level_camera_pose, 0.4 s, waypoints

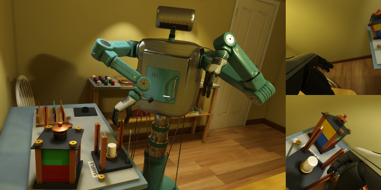R -56 434 903, 0 100 0, -91 0 -42, 18, tips 14 30 125, 24 63 125, 6 63 126. L 288 196 801, 0 100 0, 42 0 91, 96, tips 15 12 123, 21 -106 124, 4 -106 125. Base. Camera 1384, 3 29 96, 99 -11 0
R486608476500600500409500458018t500500500i500500500m500500500 L572549450500600500542500591096t500500500i500500500m500500500 B500500500

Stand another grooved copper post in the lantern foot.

R481596478500600500406500466037t501488500i500512500m500511500
